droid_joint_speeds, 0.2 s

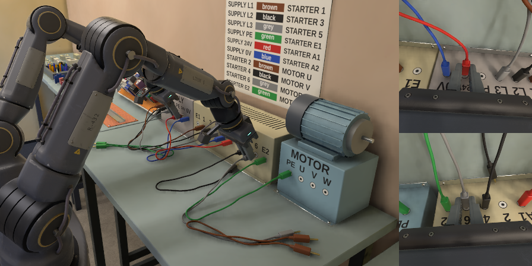R joints -26 37 -22 85 -18 33 19, 628 -158 79, 50 -1 -87, 0 100 -1, 12. L joints -9 32 -11 86 -23 34 12, 625 236 80, 49 0 -87, -1 100 0, 12. Torso joints 435. Base. Camera 6 -831 526, 52 76 -39, 83 -56 0

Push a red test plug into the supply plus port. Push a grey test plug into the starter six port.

[0.12, 0.16, 0.07, -0.26, 0.06, 0.03, -0.08, 1.00, 0.07, 0.18, 0.05, -0.28, 0.05, 0.06, -0.07, 1.00, 0.000, -0.002, 0.000, 0.00]
